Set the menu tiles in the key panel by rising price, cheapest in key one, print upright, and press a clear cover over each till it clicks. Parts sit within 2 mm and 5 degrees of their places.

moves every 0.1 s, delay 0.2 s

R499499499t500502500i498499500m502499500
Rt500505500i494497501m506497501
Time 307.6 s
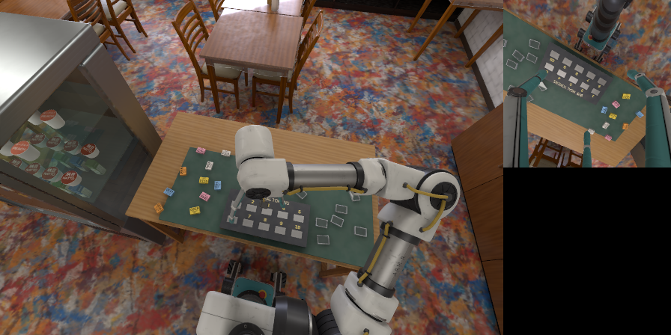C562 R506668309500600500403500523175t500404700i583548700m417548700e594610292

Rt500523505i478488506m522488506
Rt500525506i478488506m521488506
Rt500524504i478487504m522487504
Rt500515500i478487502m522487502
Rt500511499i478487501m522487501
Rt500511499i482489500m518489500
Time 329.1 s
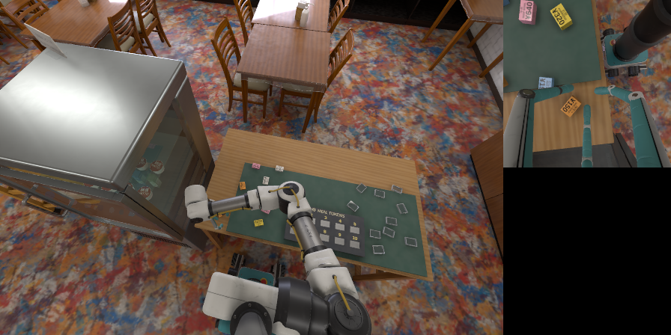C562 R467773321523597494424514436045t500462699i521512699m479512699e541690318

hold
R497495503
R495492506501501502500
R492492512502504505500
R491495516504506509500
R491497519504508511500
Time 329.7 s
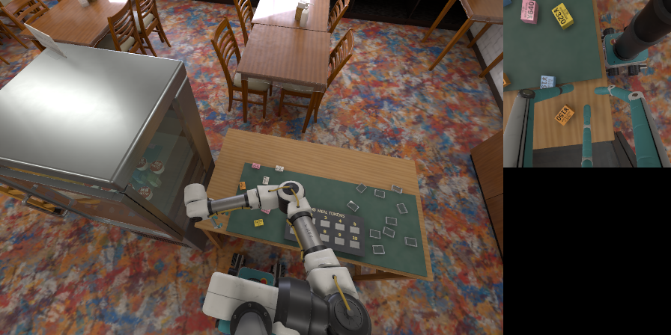C562 R465771323521598495423513437045t500462699i521512699m479512699e541689318

R491498520504508512500
R492500519504508512500
R492501517503507511500
R494503514503506509500
R495505511502504506500
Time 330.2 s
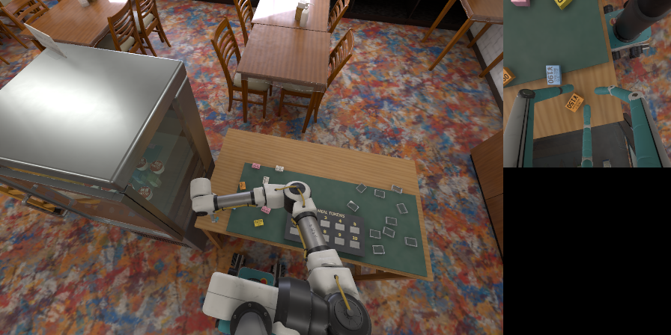C562 R461771331505600499415504447045t500462699i521512699m479512699e547691319

R496506507
R498506503
hold
hold
hold
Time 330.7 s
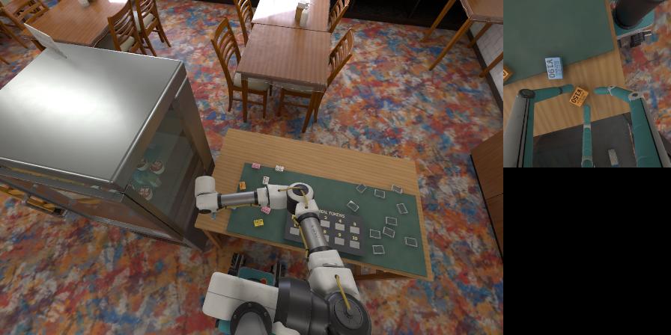C562 R459773334500600500414500450045t500462699i521512699m479512699e549693318

R499500499
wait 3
R497495504
R494492508
R491494512
R491499511
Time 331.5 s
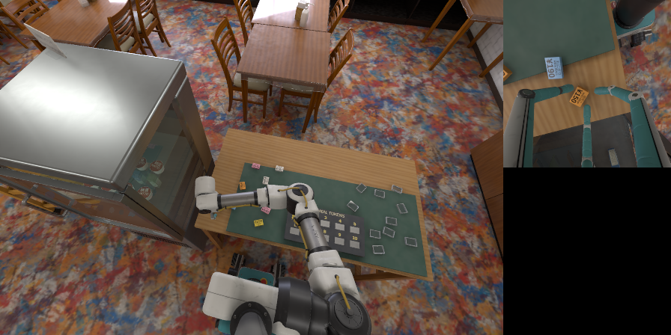C562 R458773335500600500414500450045t500462699i521512699m479512699e548693318

R493503508
R496504504
R498503501
R499502500
hold
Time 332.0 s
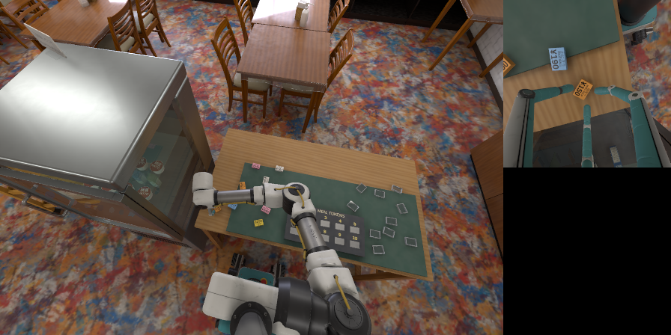C562 R456773339500600500414500450045t500462699i521512699m479512699e545692318

hold
hold
R500504499
R500510499
R500514499
R500514499
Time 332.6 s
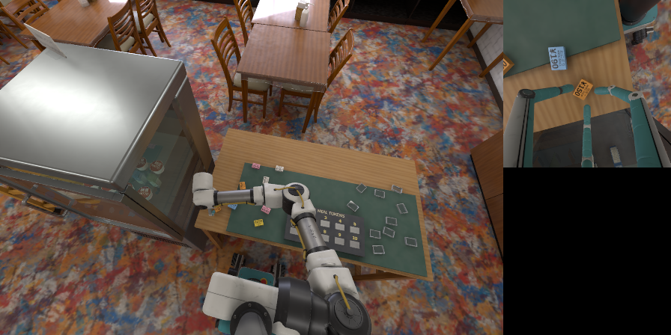C562 R456774339500600500414500450045t500462699i521512699m479512699e545693318

R500511499
R500507499
R499504499
hold
hold
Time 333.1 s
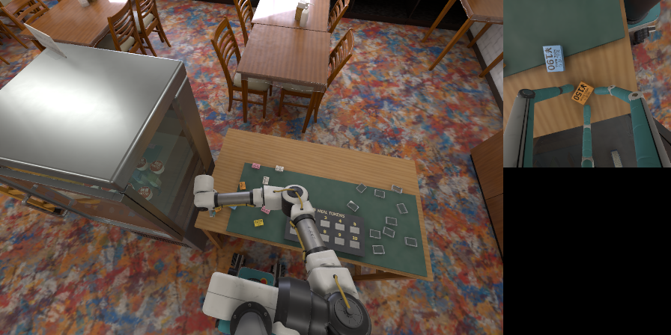C562 R456779339500600500414500450045t500462699i521512699m479512699e545695317

hold
Rt500504501i497498501m503498501
hold
Rt500505500i496498500m504498500
Rt500506500i495497500m505497500
Rt500506500m505497500
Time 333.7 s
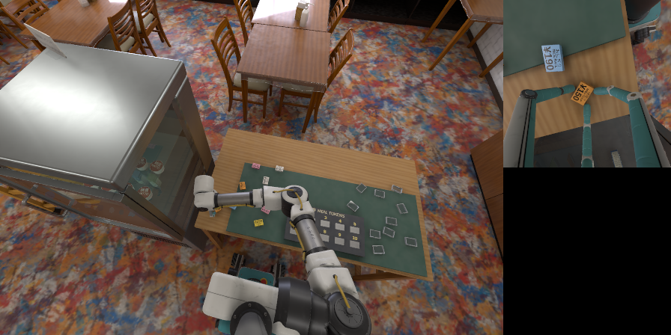C562 R456780339500600500414500450039t500466700i519510700m481511700e544695317

Rt500505500i496498500
Rt500507499i494497498m505496498
Rt500508499i493495498m506495498
Rt500509498m506494498
Ri496493498m505494498
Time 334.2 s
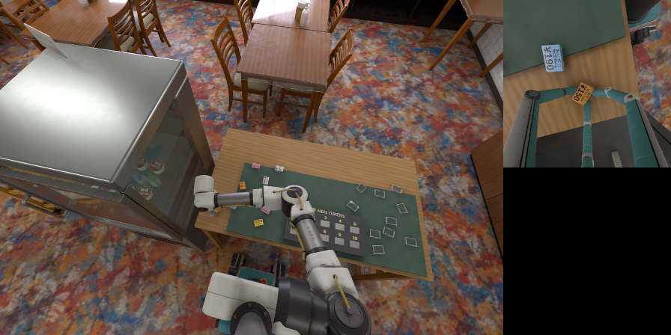C562 R456780339500600500414500450029t500470700i513510700m486509700e544695317

Ri498492498m504493498
Rm503492498
hold
hold
R500492499
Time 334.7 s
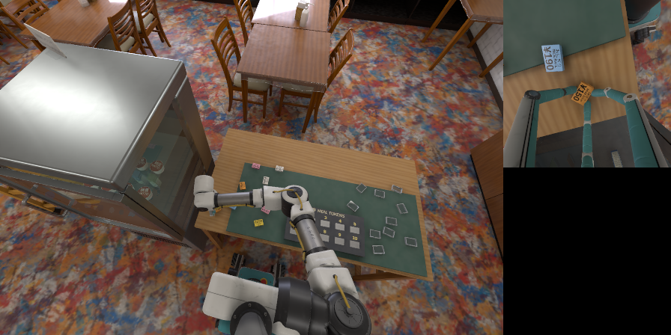C562 R456780339500600500414500450028t500470700i513508700m486508700e544695317

R500482499
R502466499e506482508
R504455499
R507457499
R509468498
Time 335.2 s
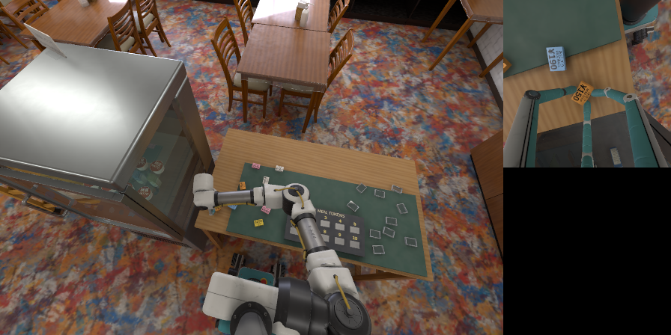C562 R457771339500600500414500450028t500470700i513508700m486508700e546691318

R507481498
R504491498
hold
hold
hold
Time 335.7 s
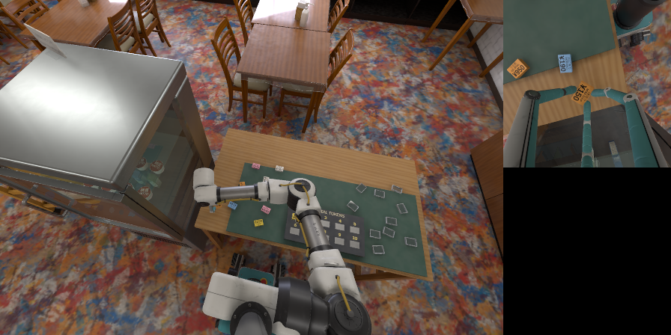C562 R459763338500600500414500450028t500470700i513508700m486508700e549687320

R505496499
R512494498500501500500
R527494496500505500500
R541496494500511500500
R557498493499522500500
R567499491499533500500
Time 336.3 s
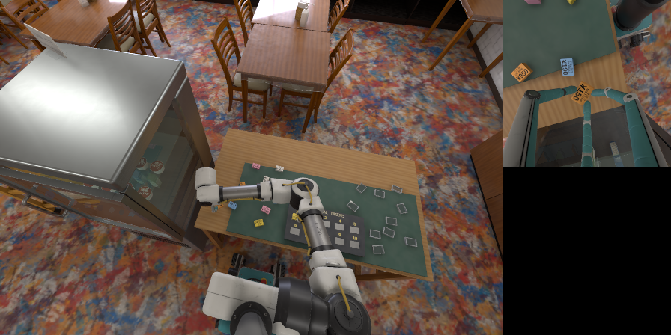C562 R464762338500600500412500452028t500470700i513508700m486508700e557688320

R574499490499542500500
R576499489499547500500
R577499489499549499500
R577499490499550499500e570508470
R576500490499550499500
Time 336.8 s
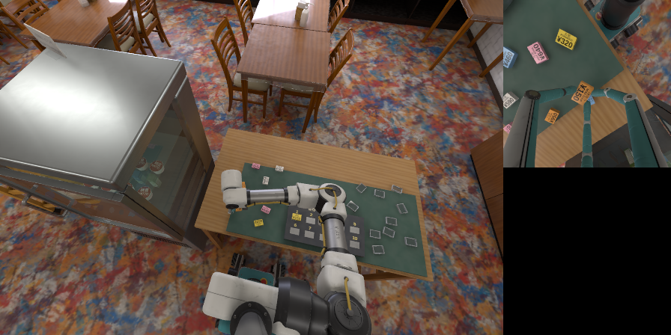C562 R488762335499600500400499493028t500470700i513508700m486508700e579692316

R576499491499550499500
R576499490499550499500
R576499490499550498500
R576499490499550498500
R576499490499550498500
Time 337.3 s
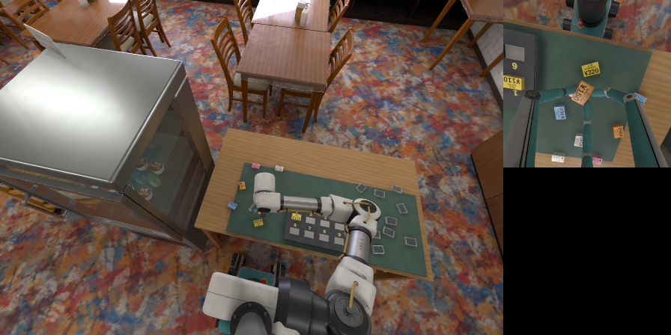C562 R522762331499600499424500564028t500470700i513508700m486508700e611695297

R577499490500550499500
R576499490500549499500
R572500490500546499500e544485443
R567500491499541499500
R559502492499531498500
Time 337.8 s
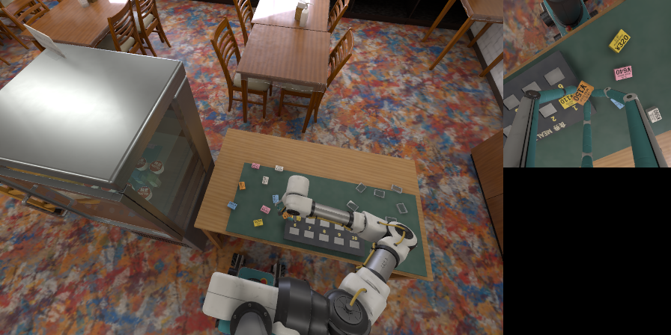C562 R553762327499600499483501598028t500470700i513508700m486508700e631693275

R551503493499522499500
R540506494500513499500
R530507496500507499500
R518508497
R508508498
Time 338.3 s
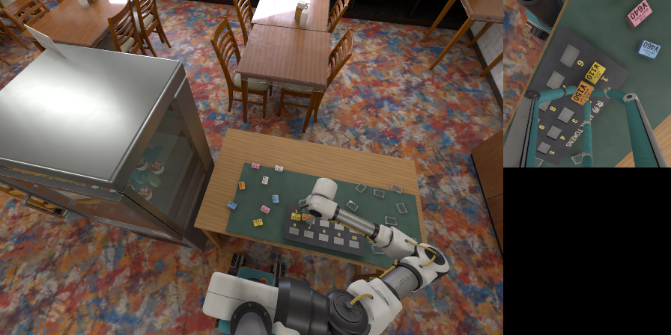C561 R575764325500600498520502598028t500470700i513508700m486508700e639688261

R502506499
hold
hold
hold
hold
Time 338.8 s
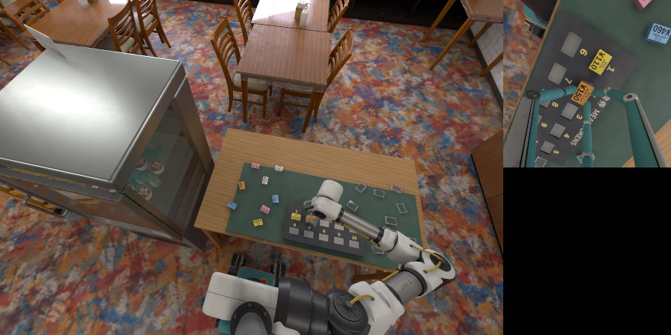C561 R578766324500600498521502598028t500470700i513508700m486508700e640689259

hold
hold
R498499500
hold
hold
R498498499500501500500
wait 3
R499504498504500496500
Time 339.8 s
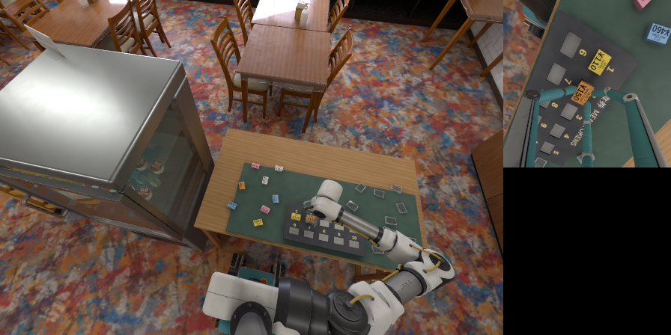C561 R578766324500600498522502598028t500470700i513508700m486508700e640689259

R498508497506501493500
R497510496506501493500
R497509498
R497506498
R497503498500500500500
R498502498498500503500
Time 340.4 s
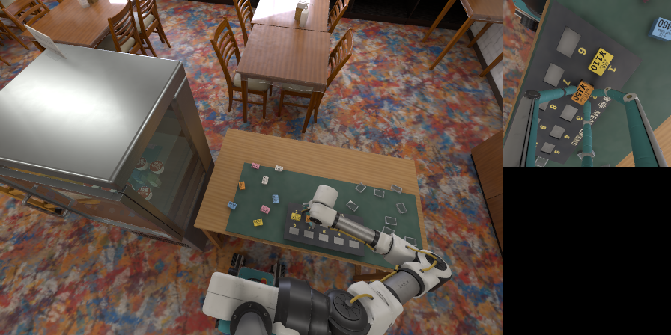C561 R578770324507600504523495597028t500470700i513508700m486508700e639692259

R500501499497499506500
R501502501496500506500
R501502501497500505500
hold
R499500500499500501500
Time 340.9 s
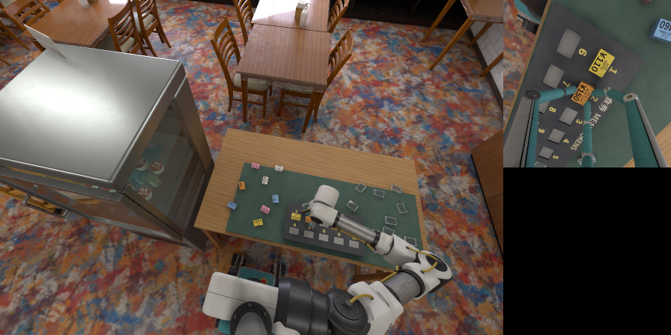C561 R578771324502600501522499597028t500470700i513508700m486508700e639691258

hold
hold
hold
Rt500494500i503502499m496502500
Rm497502499
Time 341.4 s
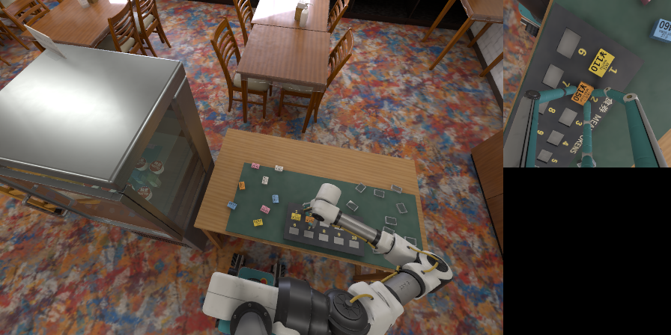C561 R578771324500600499522501597028t500470700i513508700m486508700e639691258

Rt500494500
Rt500494500i505503500m496503500
Rt500496500i506503501m496502501
Rt500499500i504502501
hold
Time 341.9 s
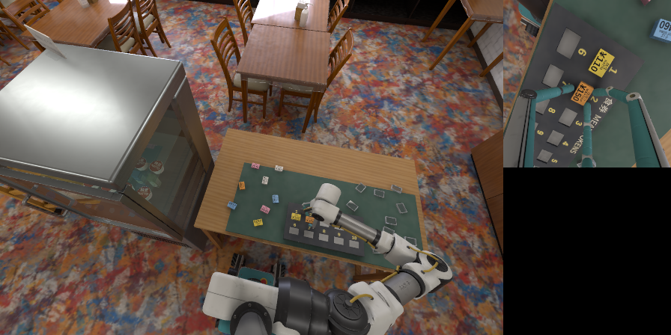C561 R578771324500600499522501597042t500461700i518511699m482511699e639691258

Rt500502499m497501500
Rm496501500
Rm498501500
Rm501500500
Ri501500500
hold
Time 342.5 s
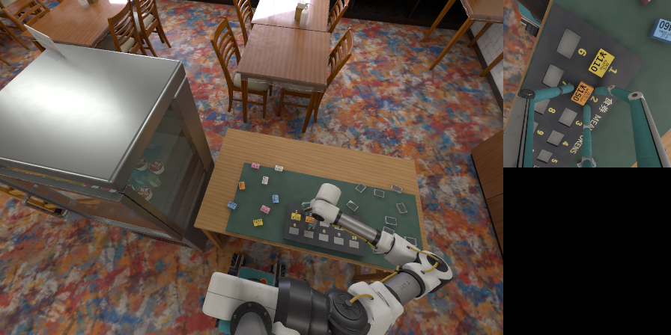C561 R578771324500600499523501597045t500462699i521512700m479512700e639691258

hold
R499491499
R497483502
R492476514
R485475529
R479479545e482500543
R474484557e475502552
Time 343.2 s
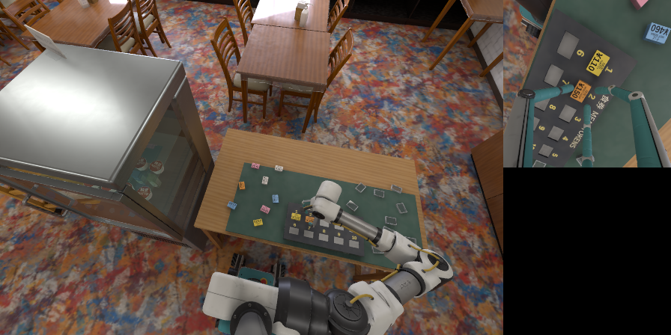C561 R577767326500600500523500597045t500462699i521512700m479512700e639690259

R471490563500501500500
R469494566
R469497566
R469498567501501500500
R469498567
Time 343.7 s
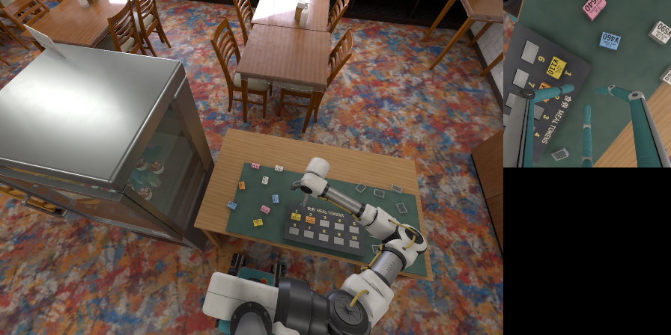C562 R565762352500600499523501597045t500462699i521512700m479512700e625691284

R469499566
R469498566502501499500e448493547
R469499565e445490545
R471501563
R473506558502501500500
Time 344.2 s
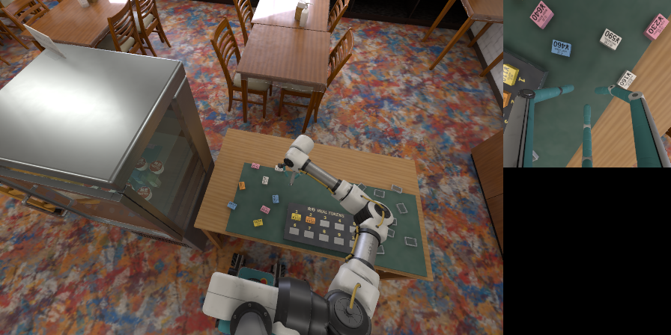C562 R554762379500600499525501597045t500462699i521512700m479512700e605690304

R477512549
R482516539
R488518526
R493518515
R496514506
